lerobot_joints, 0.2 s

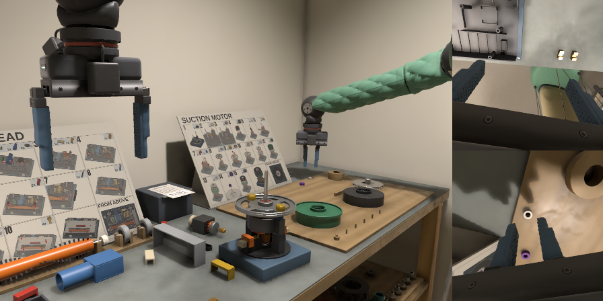R joints 57 45 -72 57 74 -72 62, 894 -551 890, 0 0 -100, -79 -62 0, 28. L joints 50 86 -72 138 71 -77 54, 457 406 1107, 0 0 -100, 0 -100 0, 110. Torso joints 930. Base. Camera -29 580 1204, 77 -61 -18, -62 -79 1
{"right_j1.pos": 56.8, "right_j2.pos": 45.4, "right_j3.pos": -72.2, "right_j4.pos": 57.1, "right_j5.pos": 74.0, "right_j6.pos": -72.0, "right_j7.pos": 62.5, "right_grip.pos": 25, "left_j1.pos": 49.8, "left_j2.pos": 85.6, "left_j3.pos": -72.4, "left_j4.pos": 138.3, "left_j5.pos": 70.7, "left_j6.pos": -77.3, "left_j7.pos": 54.4, "left_grip.pos": 100, "t1.pos": 930.0, "forward.pos": 0.0, "left.pos": 0.0, "turn_left.pos": 0.0}

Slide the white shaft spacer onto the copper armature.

{"right_j1.pos": 56.4, "right_j2.pos": 45.0, "right_j3.pos": -72.1, "right_j4.pos": 56.3, "right_j5.pos": 73.9, "right_j6.pos": -71.5, "right_j7.pos": 62.1, "right_grip.pos": 25, "left_j1.pos": 49.8, "left_j2.pos": 85.6, "left_j3.pos": -72.3, "left_j4.pos": 138.3, "left_j5.pos": 70.7, "left_j6.pos": -77.3, "left_j7.pos": 54.4, "left_grip.pos": 100, "t1.pos": 929.9, "forward.pos": 0.0, "left.pos": 0.0, "turn_left.pos": 0.0}
